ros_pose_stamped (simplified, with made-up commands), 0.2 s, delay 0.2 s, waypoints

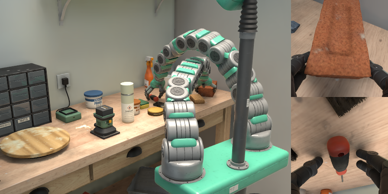R 795 -210 24, 45 -8 -89, 26 96 5, 62, tips 0 -40 145, 12 39 147, -12 39 146. L 657 -528 40, 40 -57 -72, -81 -58 1, 92, tips 0 53 146, 12 -55 147, -12 -56 147. Camera -857 1030 681, 78 -55 -30, -58 -81 -1
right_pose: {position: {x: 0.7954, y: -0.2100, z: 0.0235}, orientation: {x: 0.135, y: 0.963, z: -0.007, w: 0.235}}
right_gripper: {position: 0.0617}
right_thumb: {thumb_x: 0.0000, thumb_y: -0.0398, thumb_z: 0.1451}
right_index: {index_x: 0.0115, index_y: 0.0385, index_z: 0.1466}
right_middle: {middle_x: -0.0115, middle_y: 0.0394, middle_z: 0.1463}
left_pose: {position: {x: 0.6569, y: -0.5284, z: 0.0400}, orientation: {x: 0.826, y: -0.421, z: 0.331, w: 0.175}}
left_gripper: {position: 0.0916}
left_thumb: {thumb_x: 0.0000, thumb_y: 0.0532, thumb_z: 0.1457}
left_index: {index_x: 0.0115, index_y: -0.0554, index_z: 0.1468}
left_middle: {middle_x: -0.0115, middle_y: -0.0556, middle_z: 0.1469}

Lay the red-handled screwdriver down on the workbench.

right_pose: {position: {x: 0.7873, y: -0.2042, z: 0.0535}, orientation: {x: 0.135, y: 0.963, z: -0.007, w: 0.235}}
right_gripper: {position: 0.0635}
right_thumb: {thumb_x: 0.0000, thumb_y: -0.0407, thumb_z: 0.1450}
right_index: {index_x: 0.0115, index_y: 0.0397, index_z: 0.1466}
right_middle: {middle_x: -0.0115, middle_y: 0.0401, middle_z: 0.1464}
left_pose: {position: {x: 0.6569, y: -0.5284, z: 0.0420}, orientation: {x: 0.827, y: -0.420, z: 0.331, w: 0.175}}
left_gripper: {position: 0.0793}
left_thumb: {thumb_x: 0.0000, thumb_y: 0.0544, thumb_z: 0.1457}
left_index: {index_x: 0.0115, index_y: -0.0564, index_z: 0.1468}
left_middle: {middle_x: -0.0115, middle_y: -0.0566, middle_z: 0.1469}
